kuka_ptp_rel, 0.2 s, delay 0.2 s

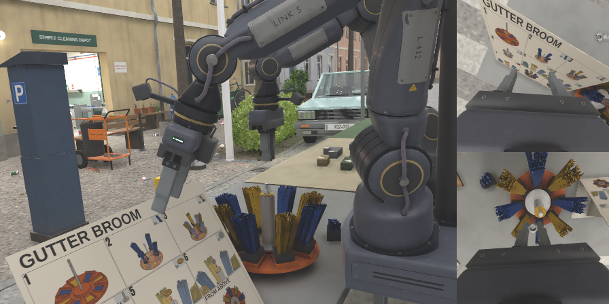R joints -48 32 -10 97 -12 65 -134, 378 27 282, 0 0 -100, 1 100 0, 18. L joints 28 -9 -7 114 -15 41 -9, 347 462 303, 37 15 -92, 37 -93 0, 66. Torso joints 570. Base. Camera -47 905 473, 52 -84 -18, -85 -52 -6

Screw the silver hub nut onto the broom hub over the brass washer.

R: PTP_REL {A1 -0.06, A2 0.40, A3 0.14, A4 0.94, A5 -0.15, A6 -1.36, A7 0.44}
R: GRIP(9.2)
L: PTP_REL {A1 0.00, A2 0.09, A3 -0.03, A4 -0.06, A5 0.03, A6 -0.02, A7 -0.04}
